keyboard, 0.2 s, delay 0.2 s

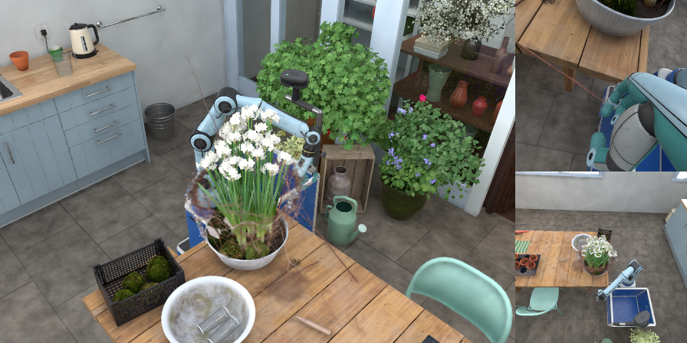R 259 1475 1812, 40 91 6, -80 38 -47, 17, tips 20 32 128, 21 80 130, 7 52 88, -12 48 78, -25 47 71. Camera 2360, 0 61 79, 100 0 0

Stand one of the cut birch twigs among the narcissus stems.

> a12 f22 s10 k1 e1
